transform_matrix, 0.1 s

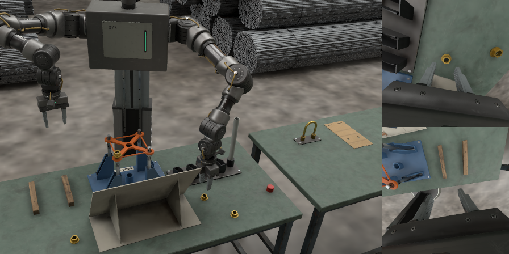R 430 -271 327, 0 0 -100, 42 -91 0, 60. L 508 356 84, -1 0 -100, 88 47 -1, 44. Base. Camera 1850 148 1230, -84 8 -54, 5 100 7
right matrix: 0.910 0.416 0.000 0.430 0.416 -0.910 0.002 -0.271 0.000 -0.002 -1.000 0.327; gripper: 0.060
left matrix: -0.472 0.881 -0.008 0.508 0.881 0.472 -0.002 0.356 0.002 -0.008 -1.000 0.084; gripper: 0.044
base: 0.000 0.000 0.000

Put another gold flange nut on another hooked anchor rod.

right matrix: 0.910 0.416 0.000 0.429 0.416 -0.910 0.002 -0.272 0.000 -0.002 -1.000 0.327
left matrix: -0.494 0.869 -0.001 0.509 0.869 0.494 -0.004 0.356 -0.003 -0.003 -1.000 0.069
